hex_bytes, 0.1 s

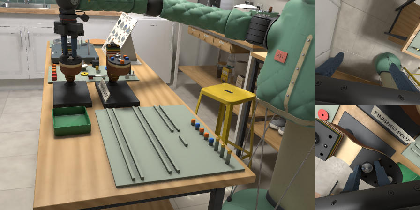R -336 307 1225, 0 100 0, 91 0 -40, 33. L 415 149 461, 0 100 0, -45 0 89, 110. Base. Camera 1306, 3 39 92, 100 -7 0

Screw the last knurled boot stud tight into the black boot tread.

80680880480C7E961DB27800800800800800800000800800800
